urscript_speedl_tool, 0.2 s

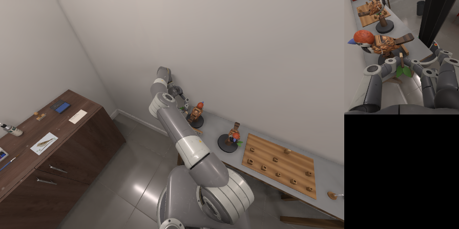R 83 741 569, 50 59 -63, -84 16 -52, 4, tips 0 -14 176, 30 95 177, 0 13 179, -30 97 176. Base. Camera 1719, 0 82 58, 100 0 0

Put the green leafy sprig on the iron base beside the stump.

speedl(in_tool([-0.170, -0.085, 0.072, 0.43, 0.13, -0.42]), a=5)
rq_move(255)
set_thumb([0.000, 0.000, 0.000])
set_index([0.000, 0.000, 0.000])
set_middle([0.000, 0.000, 0.000])
set_ring([0.000, 0.000, 0.000])
set_base([0.000, 0.000, 0.00])
